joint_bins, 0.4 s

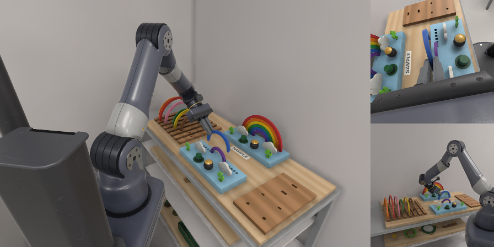R joints 14 47 83 137 -80 136, 420 -245 146, -49 -57 -66, -76 65 0, 8. Torso joints 533. Base. Camera -393 -279 640, 86 15 -49, 17 -99 -1

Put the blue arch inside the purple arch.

137 140 120 138 122 140 0 128 128 128 128
